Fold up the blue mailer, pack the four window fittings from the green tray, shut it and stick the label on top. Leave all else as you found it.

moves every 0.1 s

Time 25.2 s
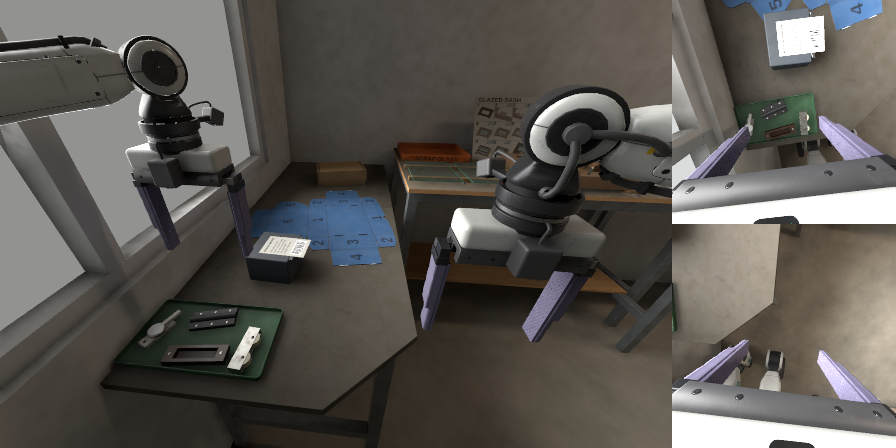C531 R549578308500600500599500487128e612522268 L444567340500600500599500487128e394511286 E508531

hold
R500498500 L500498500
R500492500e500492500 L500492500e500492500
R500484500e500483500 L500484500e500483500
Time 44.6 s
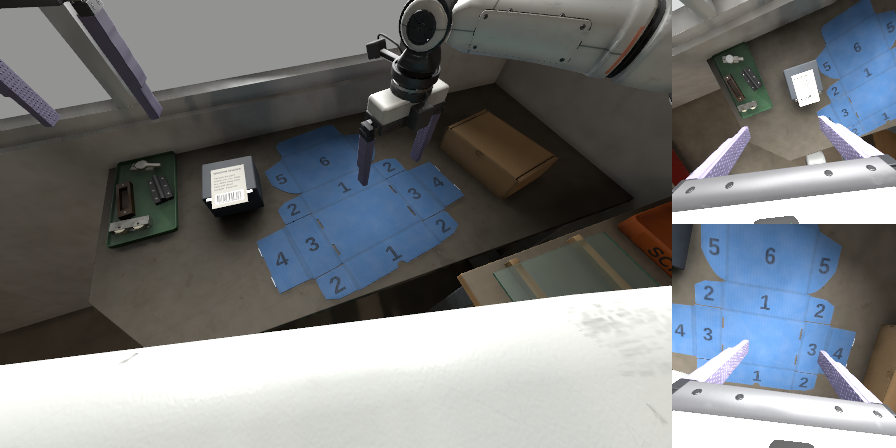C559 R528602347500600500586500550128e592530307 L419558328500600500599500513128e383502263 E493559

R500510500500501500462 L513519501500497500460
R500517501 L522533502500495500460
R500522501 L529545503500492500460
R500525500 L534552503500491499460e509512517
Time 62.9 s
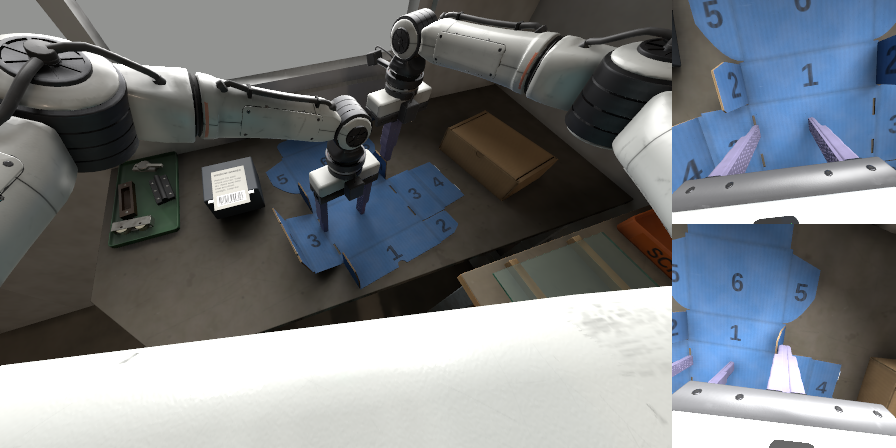C559 R529618370498600498587503550000e576539312 L503630333500600500587500550089e443534299 E493559

R475522487497500506500
R481527491497500506500
R488529494497500505500
R495520497
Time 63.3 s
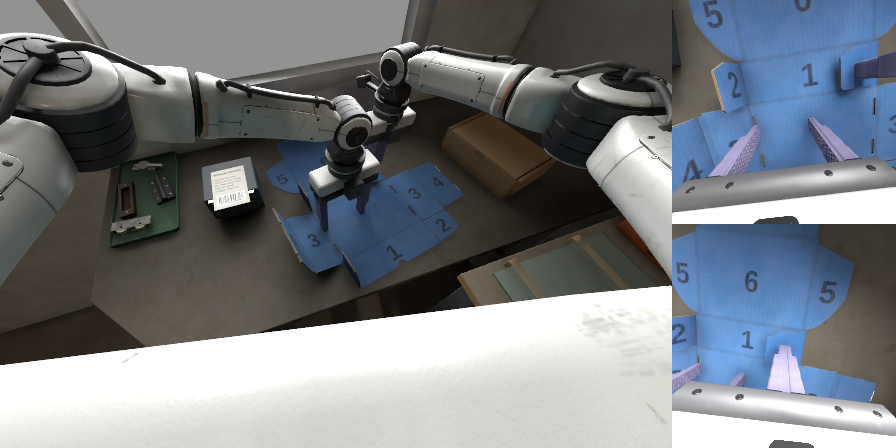C559 R522628366490599494586512549000e573546312 L503630333500600500587500550089e443534299 E493559

R499507500
R503494503501500497500
R509484506503500495500
R519474510504500494500
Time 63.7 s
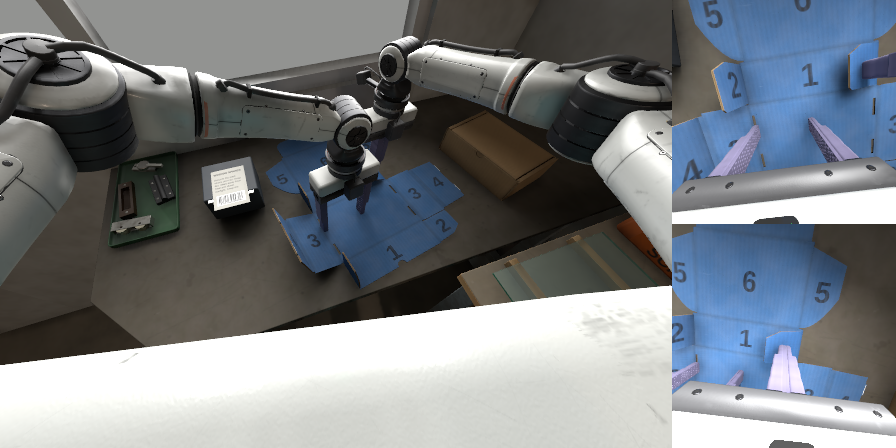C559 R524624367495600497587506550000e574545312 L503630333500600500587500550089e443534299 E493559

R530471510503500495500e517479499
R538480500501500497500e530483494
R543493486e541491489
R545504474
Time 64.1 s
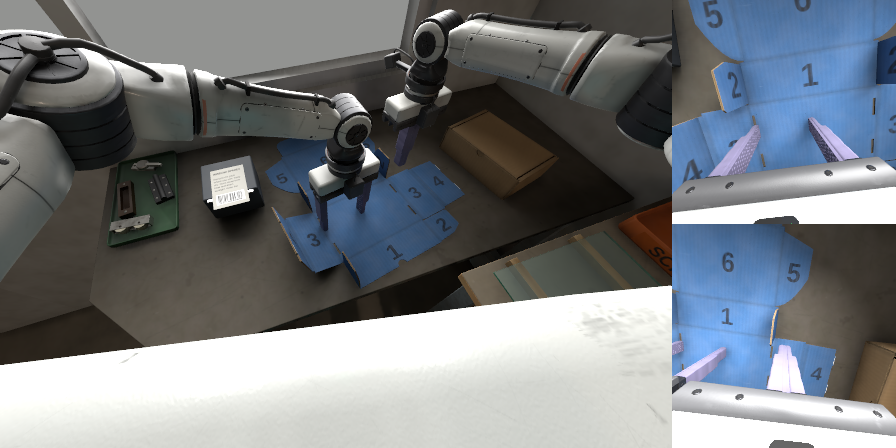C559 R541616364499600499587502550000e587537309 L503629333500600500587500550089e442534299 E493559

R545509465
R545512460
R545513460
R543514461
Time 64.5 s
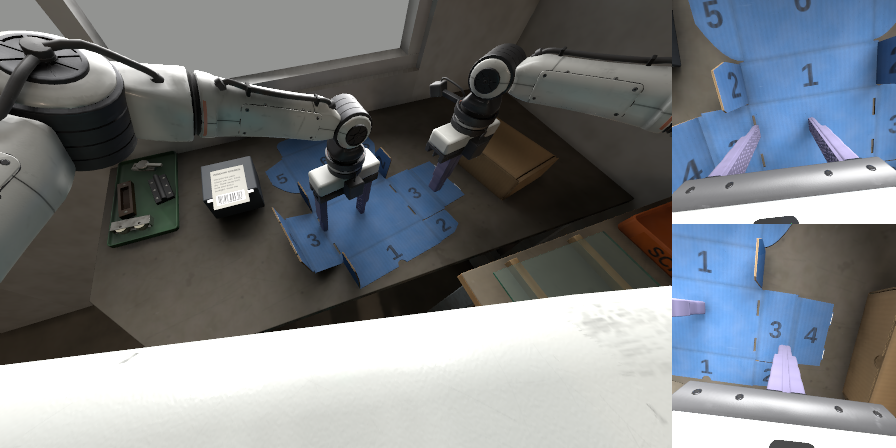C559 R561621347498600500587501550000e610538296 L503629333500600500587500550089e442534299 E493559

R540514464
R530517474e524500473
R520521483e512502485
R510519492e503503496
